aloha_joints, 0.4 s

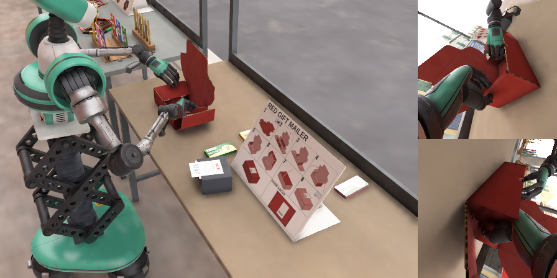R joints 21 44 -41 113 33 -31 -64, 525 -98 32, 85 -5 -53, 0 100 -10, 0, tips 17 40 124, 22 53 126, 3 50 125, -12 47 121, -27 47 108. L joints 25 50 -30 106 96 -40 -78, 513 122 78, 50 -32 -81, -7 91 -40, 18, tips 14 -32 122, 21 -63 123, 4 -67 124, -13 -69 121, -27 -71 109. Torso joints 241. Base. Camera -135 -1527 1111, 36 71 -61, 89 -46 0
[0.432, 0.867, -0.525, 1.850, 1.677, -0.701, -1.363, 0.18, 0.014, -0.032, 0.122, 0.021, -0.063, 0.123, 0.004, -0.067, 0.124, -0.013, -0.069, 0.121, -0.027, -0.071, 0.109, 0.371, 0.763, -0.713, 1.971, 0.569, -0.545, -1.113, 0.00, 0.017, 0.040, 0.124, 0.022, 0.053, 0.126, 0.003, 0.050, 0.125, -0.012, 0.047, 0.121, -0.027, 0.047, 0.108, 0.241, 0.000, 0.000, 0.000]

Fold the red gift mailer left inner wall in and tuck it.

[0.454, 0.865, -0.554, 1.860, 1.620, -0.693, -1.319, 0.26, 0.015, -0.027, 0.124, 0.021, -0.069, 0.125, 0.004, -0.069, 0.125, -0.013, -0.065, 0.121, -0.027, -0.068, 0.109, 0.346, 0.758, -0.715, 1.941, 0.541, -0.482, -1.130, 0.00, 0.020, 0.074, 0.106, 0.019, 0.033, 0.116, 0.005, 0.041, 0.120, -0.012, 0.043, 0.119, -0.027, 0.047, 0.108, 0.241, 0.000, 0.000, -0.001]
